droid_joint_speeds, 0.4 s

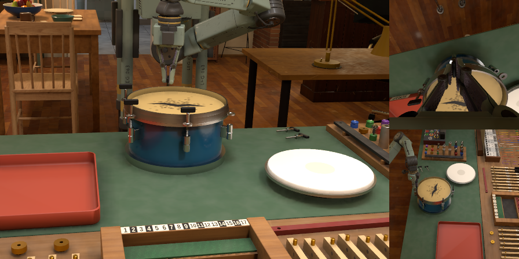R joints -61 113 62 126 -125 -97 -60, 542 -62 181, 0 0 -100, 24 97 0, 7. Torso joints 607. Base. Camera 2029 -320 554, -92 21 -33, 21 98 4

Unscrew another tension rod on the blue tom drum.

[-0.01, 0.02, 0.01, 0.00, -0.01, 0.02, -2.05, 1.00, 0.001, 0.000, 0.000, 0.000]
